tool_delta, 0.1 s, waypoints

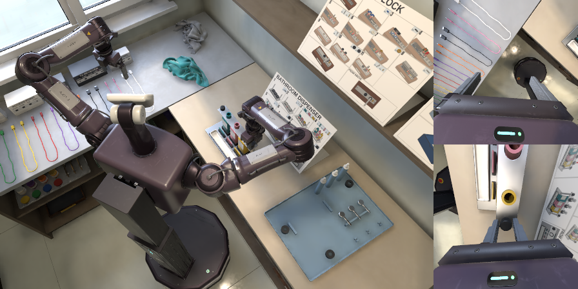R 88 1259 755, 0 100 0, 75 0 66, 31. L -524 1010 1008, 0 100 0, 90 0 -44, 110. Base. Camera 2190, -5 86 52, 100 6 0

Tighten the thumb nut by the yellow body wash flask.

R499500501500500451500 L501501500500500500500 B500500500
